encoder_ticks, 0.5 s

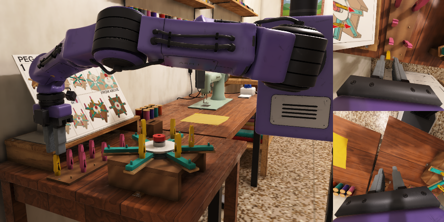R joints 136 72 59 129 -35 -113 64, 380 -261 216, 0 0 -100, -45 89 0, 24. L joints 100 27 64 59 82 91 -93, 640 224 86, 0 0 -100, -100 7 0, 24. Torso joints 676. Base. Camera 69 793 346, 38 -90 -21, -92 -39 -1
3593,2868,2723,3519,1654,766,2774,24,3184,2355,2774,2723,2983,3085,990,24,676,0,0,2048

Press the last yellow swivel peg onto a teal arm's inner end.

3594,2869,2722,3519,1654,766,2774,24,3152,2346,2774,2707,2980,3053,1000,24,676,0,0,2048
